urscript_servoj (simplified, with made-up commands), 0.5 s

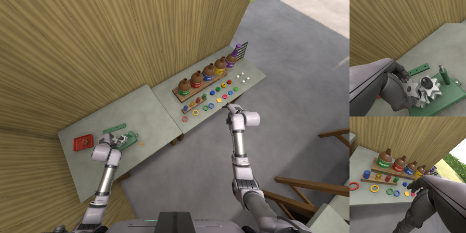R joints 5 15 100 13 -68 3, 514 -351 219, 0 0 -100, 100 0 0, 96, tips 15 -12 123, 26 105 124, 5 106 125, -16 106 122, -40 102 103. L joints -22 19 106 -10 -57 51, 350 419 146, 0 0 -100, -81 -58 0, 39, tips 14 -20 124, 23 -74 126, 5 -75 125, -13 -69 122, -33 -69 109. Torso joints 706. Base. Camera 216 0 954, 36 0 -93, 0 -100 0
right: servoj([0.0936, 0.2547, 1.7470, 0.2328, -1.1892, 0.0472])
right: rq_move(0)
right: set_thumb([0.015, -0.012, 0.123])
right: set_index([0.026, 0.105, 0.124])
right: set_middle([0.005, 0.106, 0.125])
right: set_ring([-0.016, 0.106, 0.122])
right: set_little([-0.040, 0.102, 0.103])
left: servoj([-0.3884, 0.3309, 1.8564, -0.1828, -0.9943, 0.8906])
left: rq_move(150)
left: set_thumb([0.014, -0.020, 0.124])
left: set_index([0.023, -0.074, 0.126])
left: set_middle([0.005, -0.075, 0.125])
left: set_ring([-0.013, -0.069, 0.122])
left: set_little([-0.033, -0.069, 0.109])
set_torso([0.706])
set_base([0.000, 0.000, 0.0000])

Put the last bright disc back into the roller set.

left: servoj([-0.3782, 0.3115, 1.7953, -0.2030, -0.9413, 0.8931])
left: rq_move(189)
left: set_thumb([0.017, -0.035, 0.121])
left: set_index([0.022, -0.066, 0.124])
left: set_middle([0.005, -0.068, 0.123])
left: set_little([-0.032, -0.069, 0.109])
set_base([0.000, 0.000, 0.0001])
